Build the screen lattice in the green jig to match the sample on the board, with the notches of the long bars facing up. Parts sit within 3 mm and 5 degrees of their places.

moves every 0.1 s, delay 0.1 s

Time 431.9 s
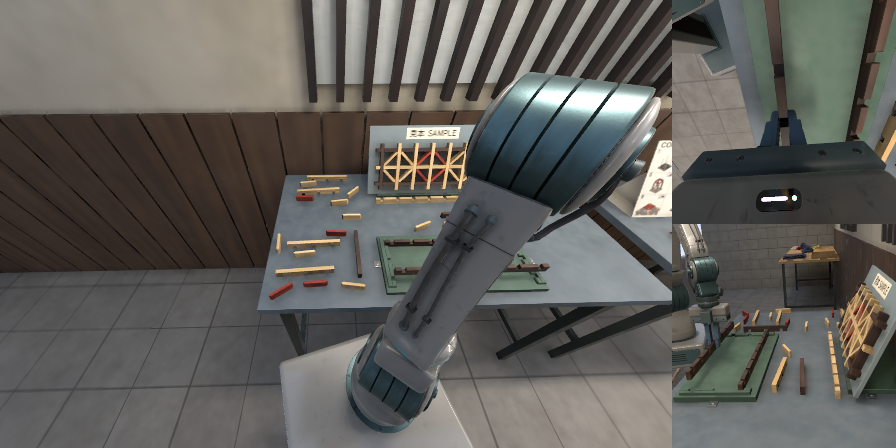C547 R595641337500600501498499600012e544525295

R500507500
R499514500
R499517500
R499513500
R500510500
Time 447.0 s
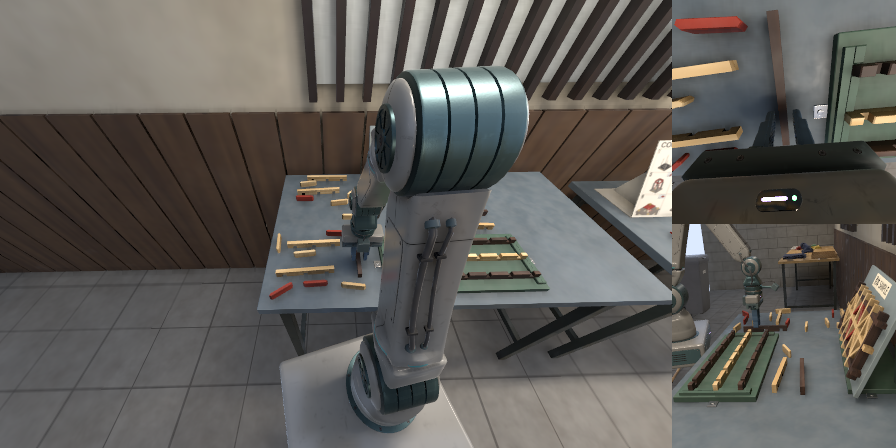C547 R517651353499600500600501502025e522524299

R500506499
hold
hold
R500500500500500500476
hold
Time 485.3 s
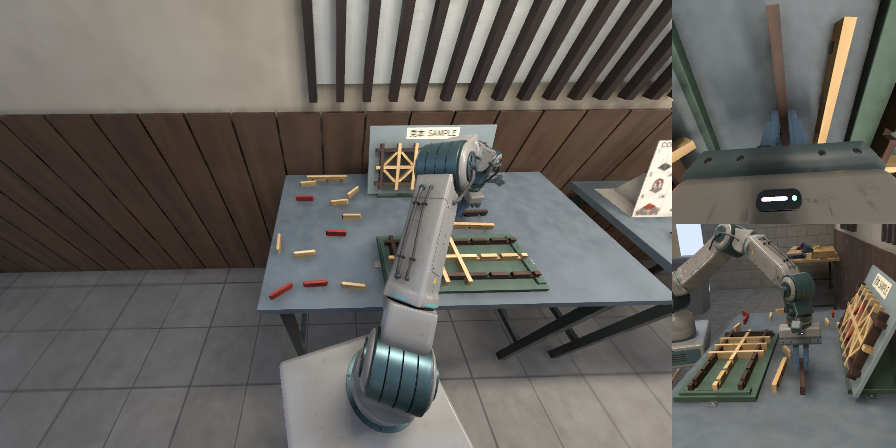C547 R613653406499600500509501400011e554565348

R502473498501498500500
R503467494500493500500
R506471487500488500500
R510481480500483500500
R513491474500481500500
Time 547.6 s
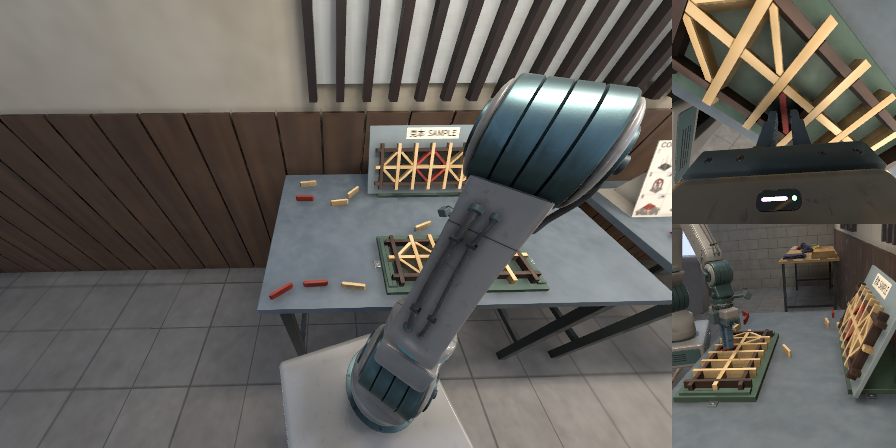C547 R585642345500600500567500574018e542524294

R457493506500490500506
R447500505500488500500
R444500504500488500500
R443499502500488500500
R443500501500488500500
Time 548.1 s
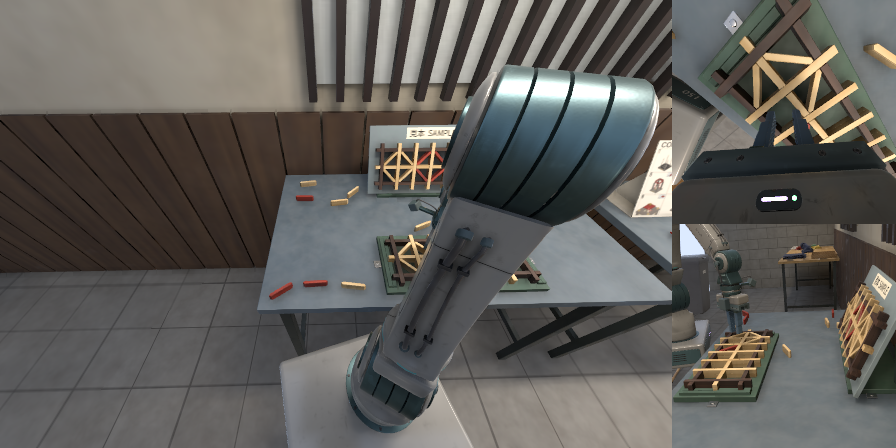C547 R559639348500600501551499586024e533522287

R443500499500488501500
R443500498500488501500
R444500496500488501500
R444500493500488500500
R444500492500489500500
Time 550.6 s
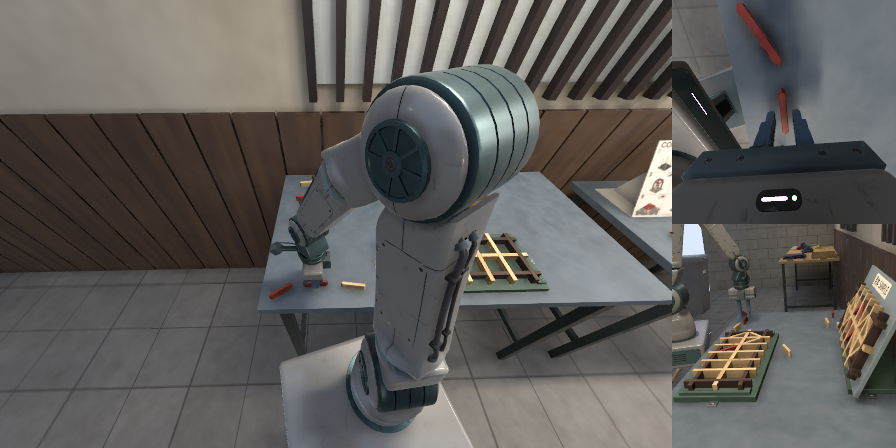C547 R485652333500600500494500600024e519523293

R500509500e500503514
R500504500e502501508
R500501500500500500500e502501503
Re500501500
R500499500500500500476
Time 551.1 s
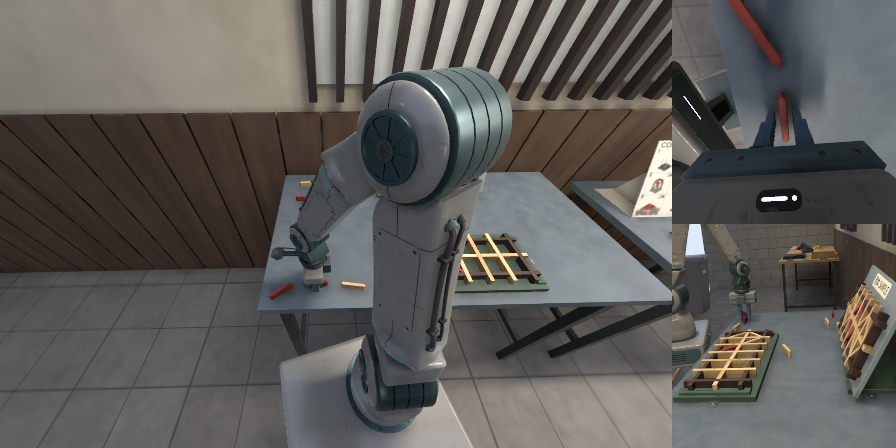C547 R485654333500600500493500600023e519524296

hold
R500500500
hold
R500494500
R500484500
R501474501
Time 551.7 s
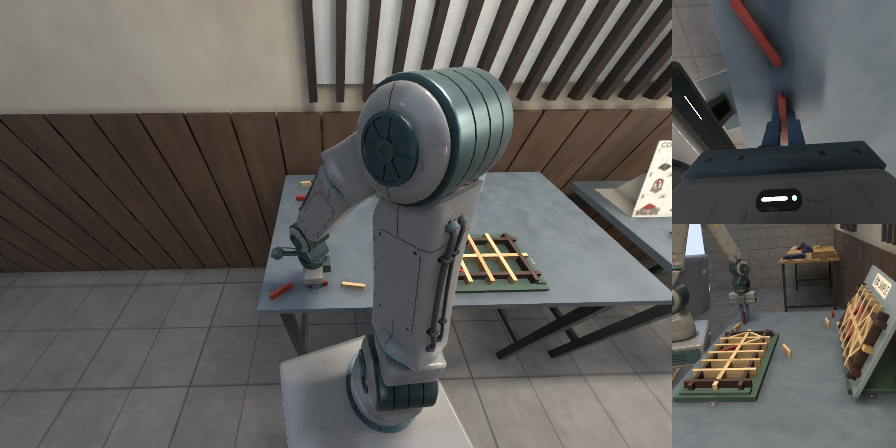C547 R485652333500600500493500600009e520523293

R502468501
R510470503500503500500
R521477505500506500500
R535487508499509500500
R546494511499510499500
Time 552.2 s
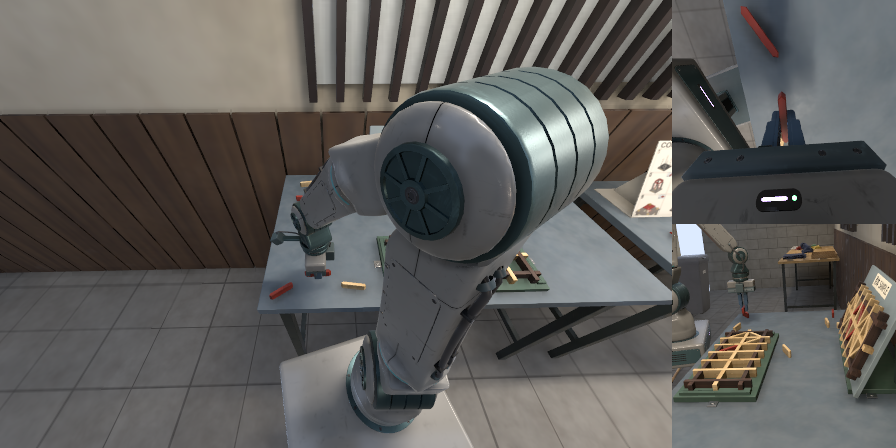C547 R492639335499600500500500600009e522521278

R553498513500511499500
R556500513500510499500
R557500513500510500500
R556501513500510499500
R556500513500511499500
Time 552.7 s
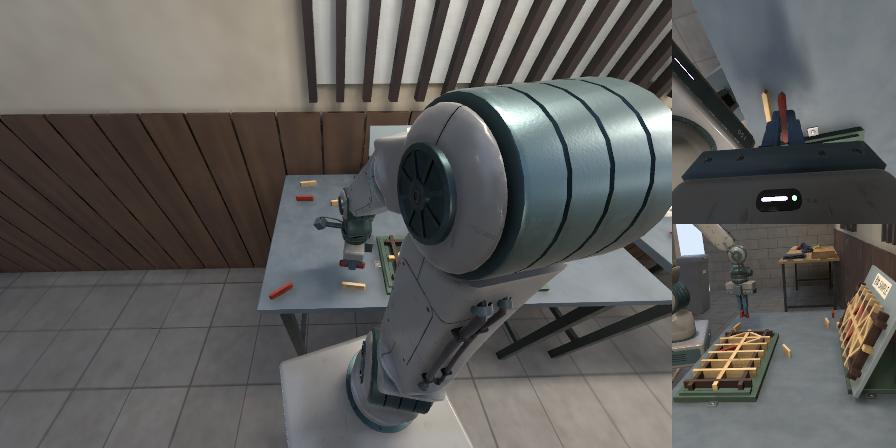C547 R519639341499600500518500598009e524521277

R556500513500511499500
R557500514500510499500
R557501514500510499500
R556501514500510499500
R556500514501511499500
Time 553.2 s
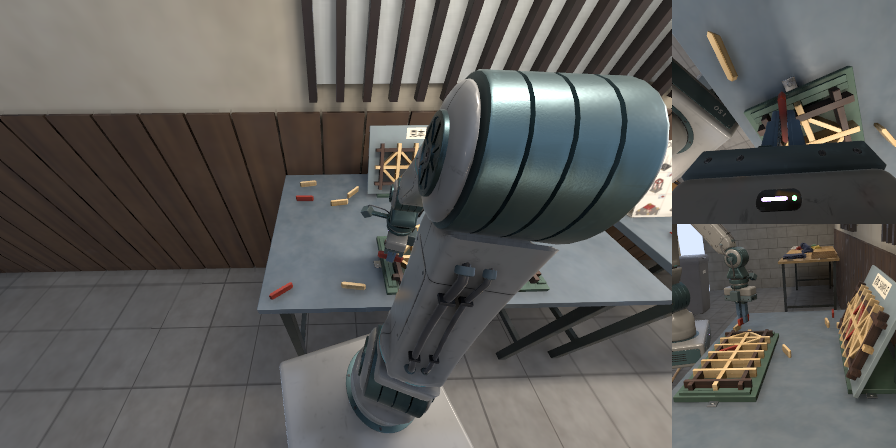C547 R544639347499600500534500594009e530521286

R556500514501511499500
R556500514500510500500
R556500513500510500500
R556500513500510500500
R555500513500510499500
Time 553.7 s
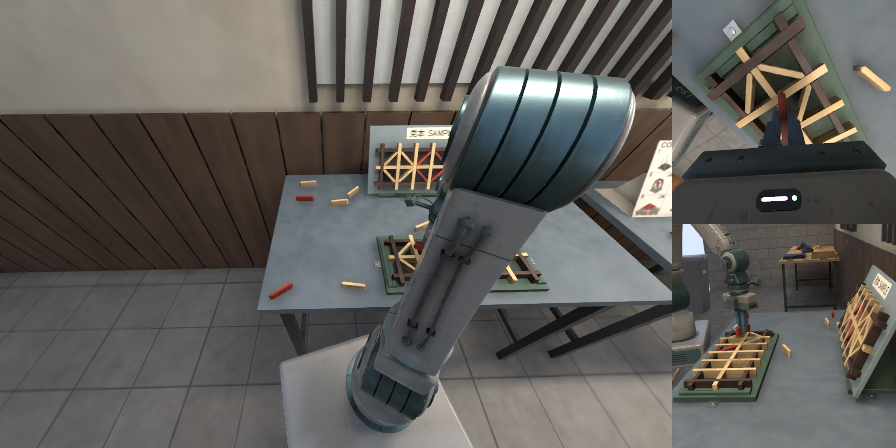C547 R575639355499600500552500586009e540525297

R555500514500510499500
R552501513500511499500
R545502510501511500500
R534505508501509500500
R522506505500507499500
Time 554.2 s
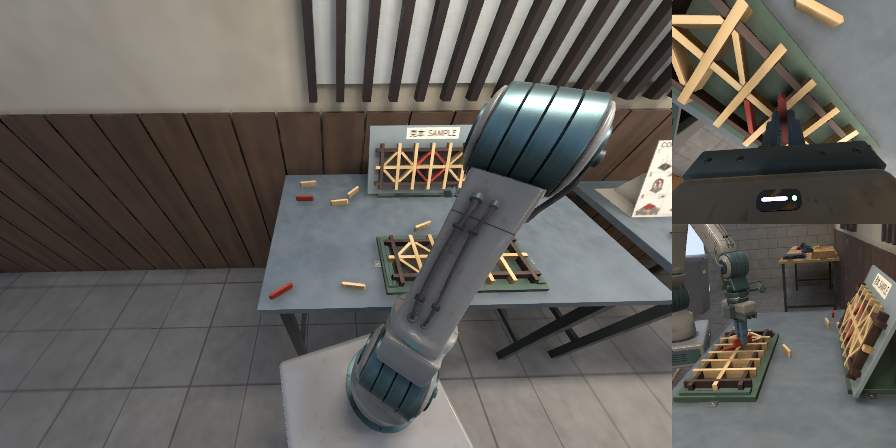C547 R597639360499600501565500576009e551531307

R511506503500504499500
R504503502500502500500
R502501501500501500500
hold
hold
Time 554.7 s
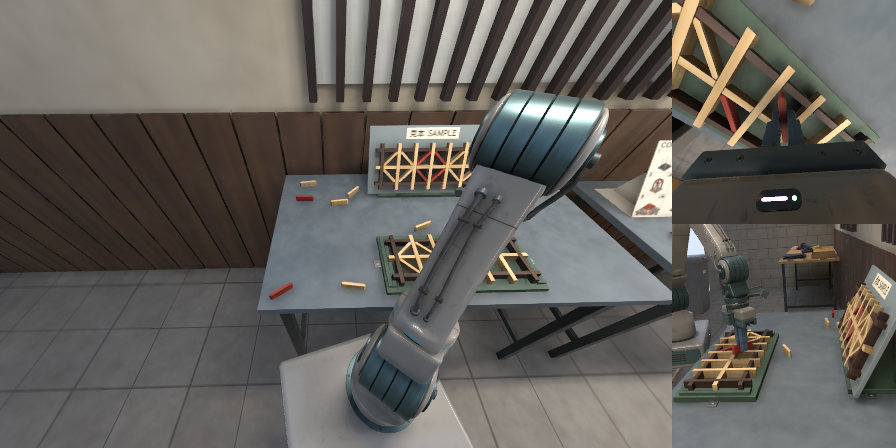C547 R602641362500600500569500572009e553532309

hold
R500504499
R499508499
R499509500
R500507500
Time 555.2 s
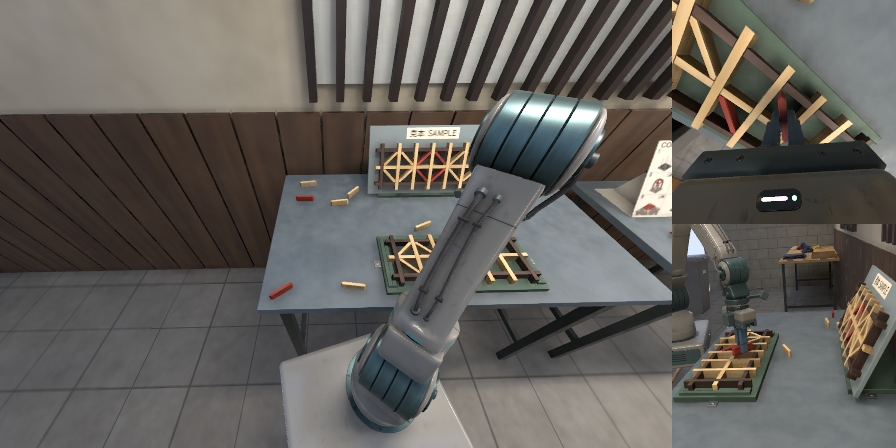C547 R602643361500600500569500572009e554533310

R500506500
R500506500
R500504500
R500502500
hold
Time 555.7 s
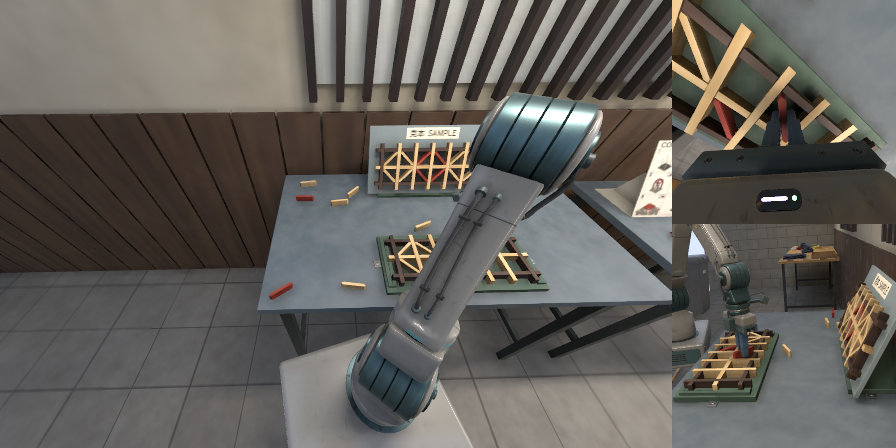C547 R602646362500600500569500572009e555533311

hold
R500506500
R500511500
R500513500
R500508500500500500510
R500504500500500500509
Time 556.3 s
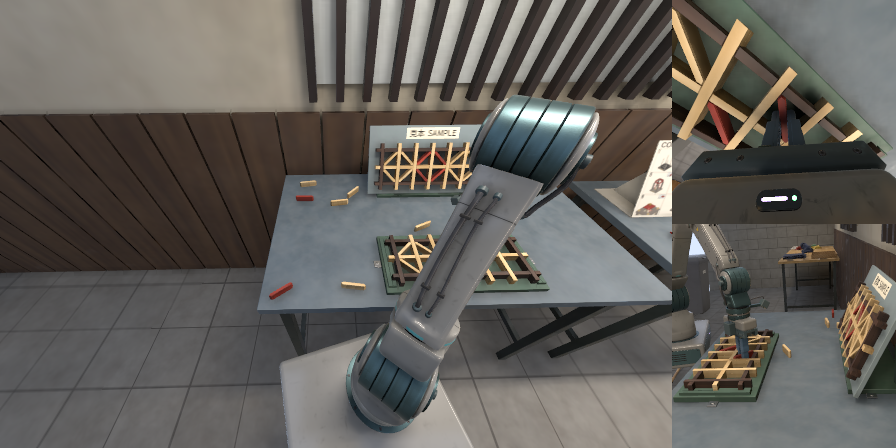C547 R602650362500600500569500572014e556535313

hold
hold
R500498500
R500489500
R499479500500501500500
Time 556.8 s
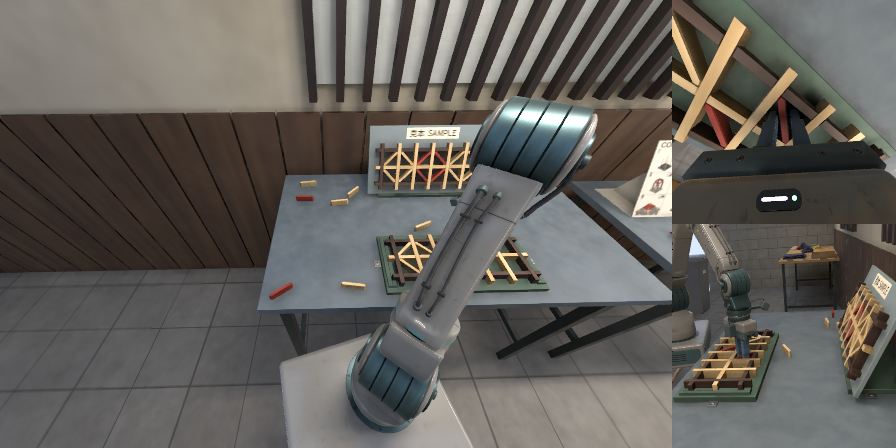C547 R602648362500600500569500572018e556534312

R495472504501505500500
R489472510500509500500
R478482521500514500500
R468492530500518500506
R461500535500520500500
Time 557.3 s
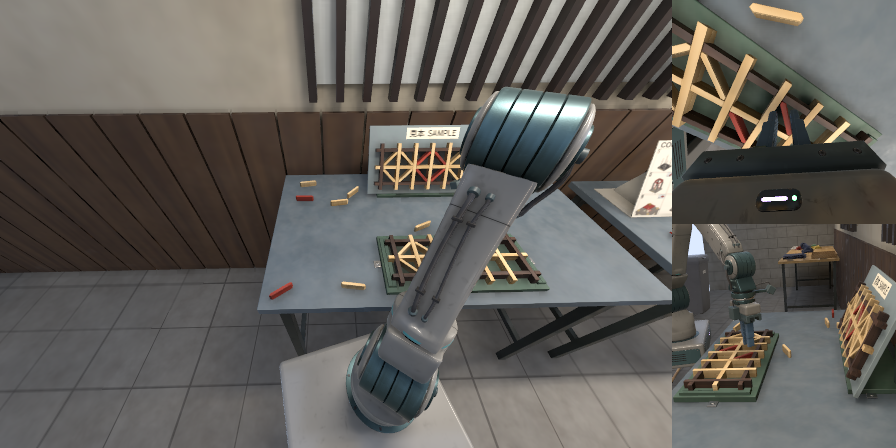C547 R592639371500600501583500556024e549532311

R459500537500520500500
R458500539500520500500
R458500539500520500500
R458500539500520500500
R458500538500520501500
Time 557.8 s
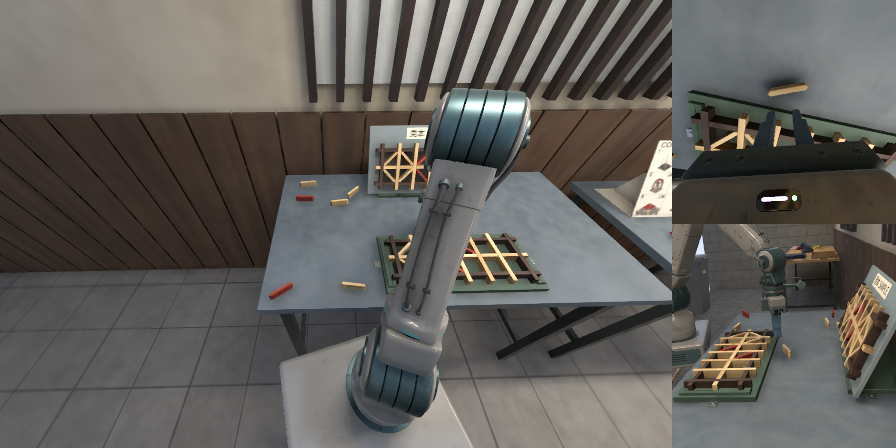C547 R573639388500600500596500527024e540535320

R458500538500520501500
R458500538501520500500
R458500538501520500500
R458500539501520500500
R458501539500520500500
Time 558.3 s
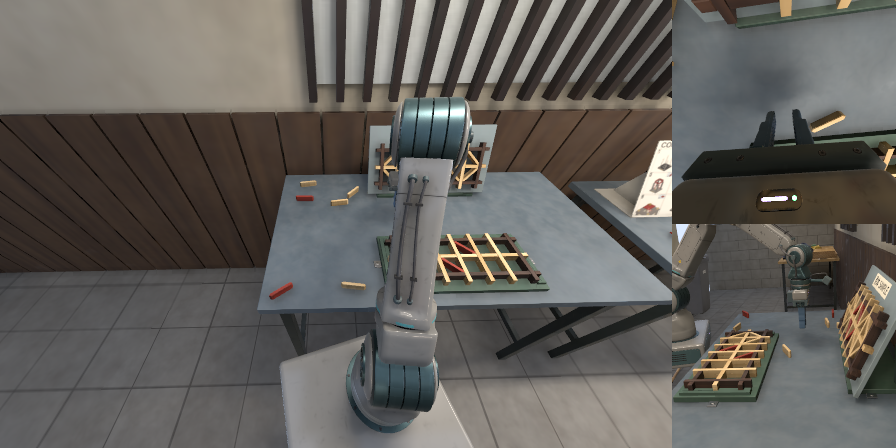C547 R550639409500600501599501490024e531541331

R458501539500520500500
R458500538500520500500
R459500538501520500500
R459500538501520500500
R459500537501520500500
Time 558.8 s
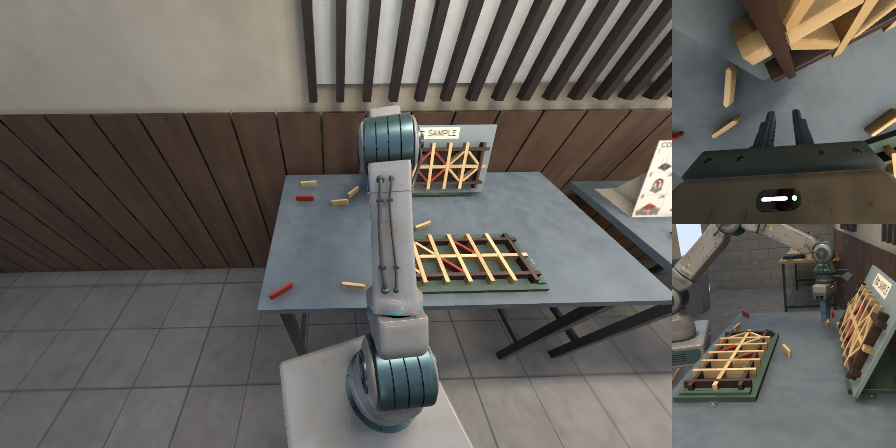C547 R531639426500600500591500459024e520552343

R463503533500520501500
R469506528500519501500
R479508520500516500500
R487507512501511500500
R494505505501506500500
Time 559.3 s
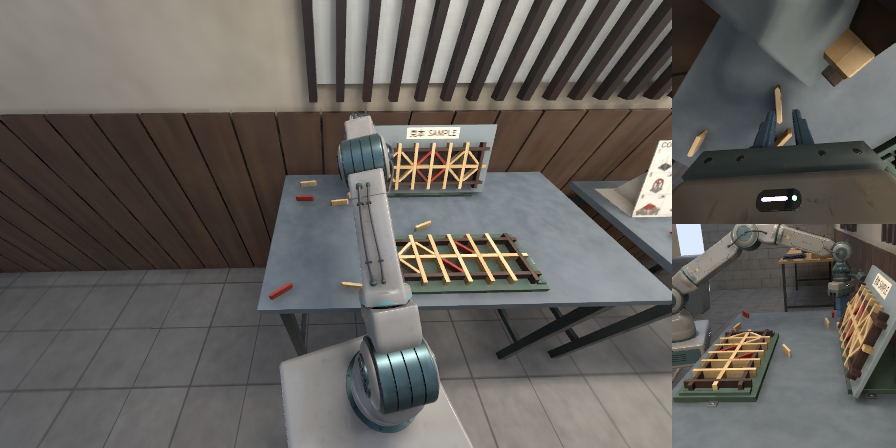C547 R517641438499600500575501434024e513565352

hold
R500500500
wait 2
R501510500
R501520500
R501527500
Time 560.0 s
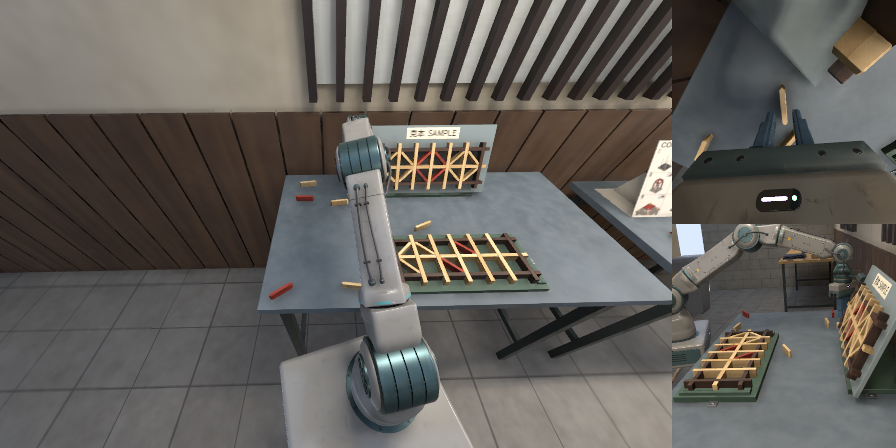C547 R517645438499600500575501433024e513566353

R500524500
R500519500
R500513500
R500507500
hold
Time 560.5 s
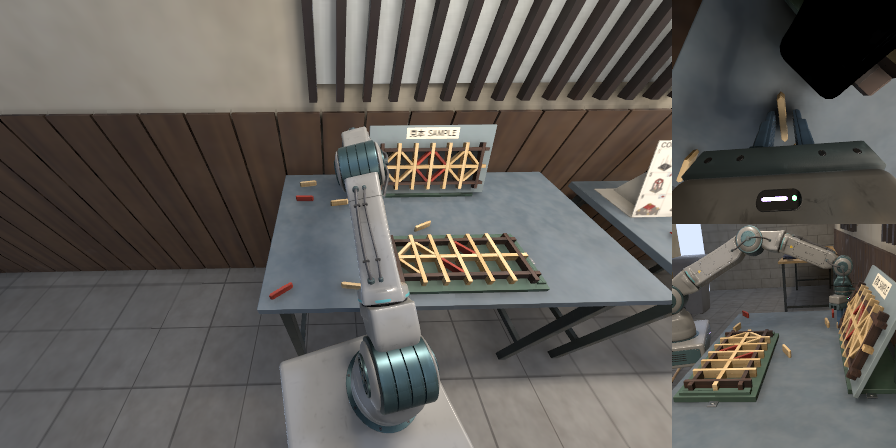C547 R517654439499600500575501433024e513569355

hold
R499499500500500500476
hold
hold
hold
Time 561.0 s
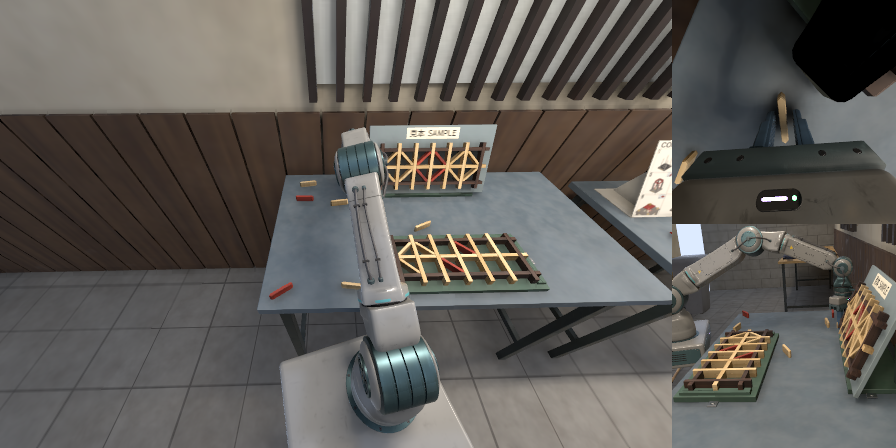C547 R517654439499600500575501433024e512569355

hold
hold
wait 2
R501498500
R501489500
R501479500
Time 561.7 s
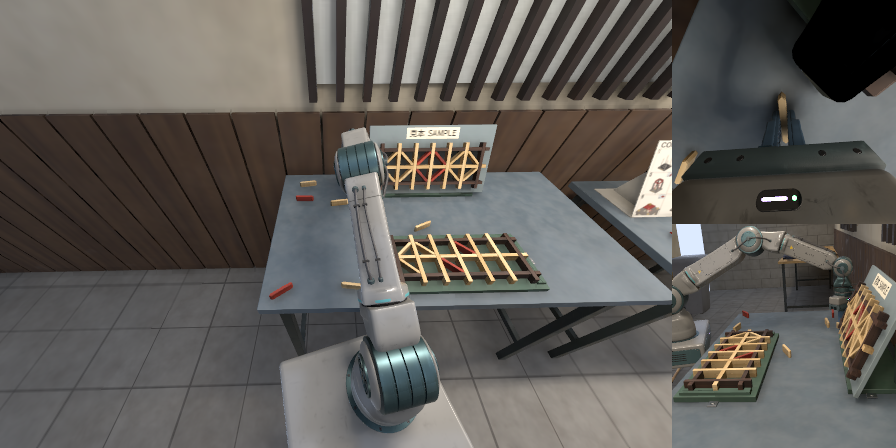C547 R517653438499600500575501433009e513569354

R503470496
R507468488500501500500
R515472475
R521481463
R527491453
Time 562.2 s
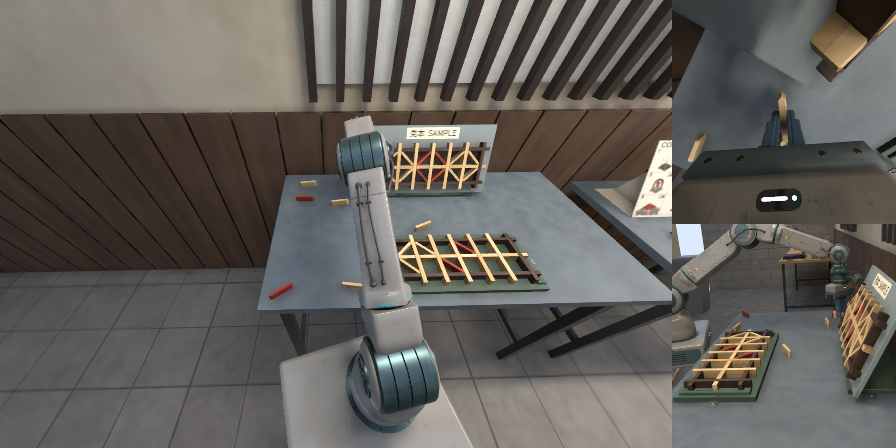C547 R521640432499600501574501433009e514556346

R529496449
R530499447
R529500447
R529500447499501500500
R529499447
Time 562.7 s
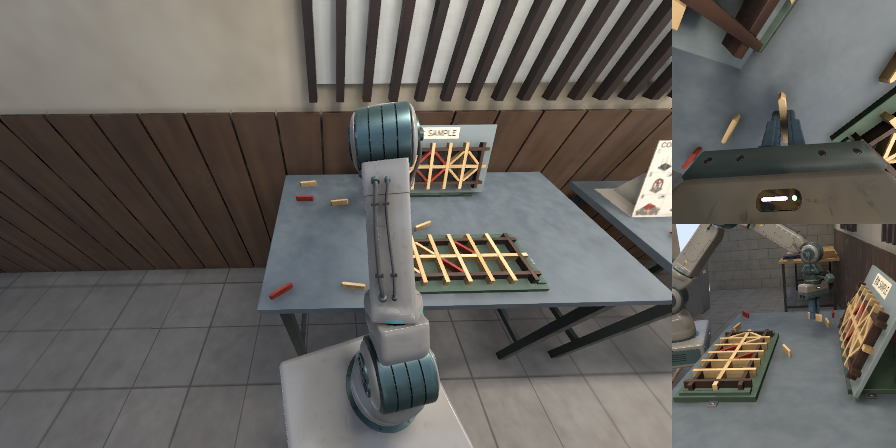C547 R537639404499600501574501432009e520539328

R530499447
R529500447
R529500448
R530500448
R530499447
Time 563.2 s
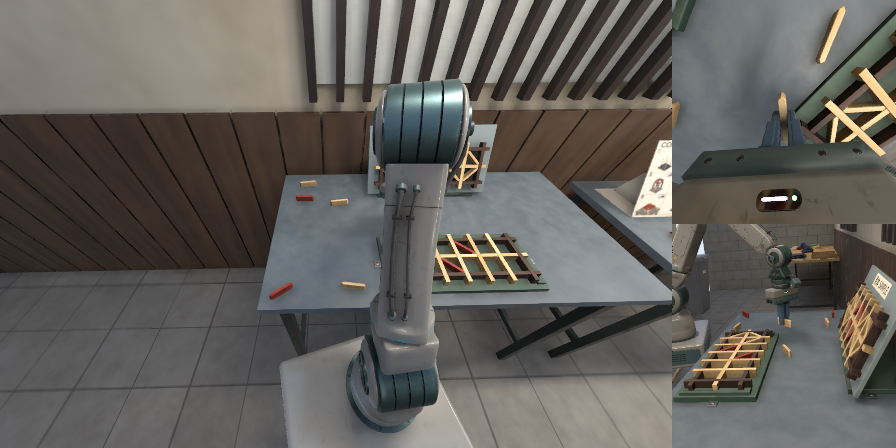C547 R550639381499600501573501432009e526529311

R529500447499501500500
R529500447
R528500449
R526501454
R521503462
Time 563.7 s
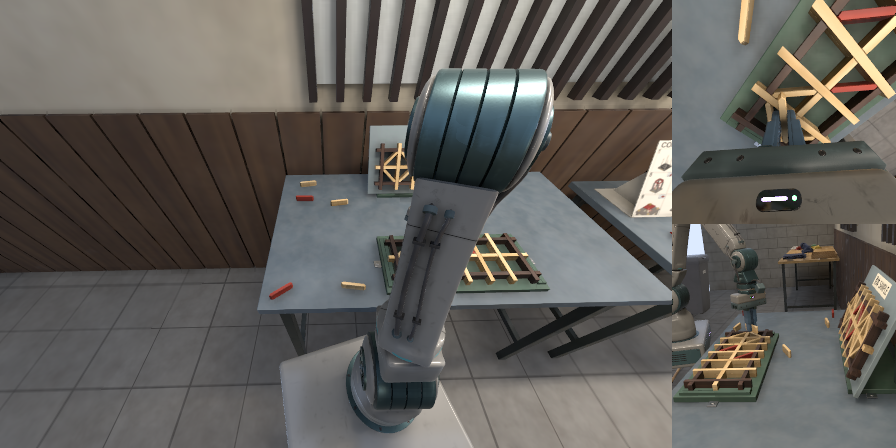C547 R565639354499600501573501431009e531523296

R514505474
R508506485
R504505493
R502503497
hold
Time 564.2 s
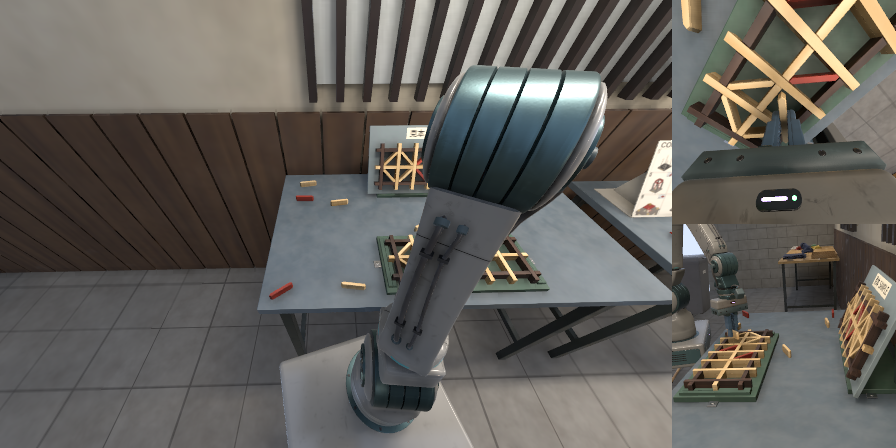C547 R570641345499600500573501431009e532523293

hold
hold
R500504500
R500508500
R500509500
R500507500
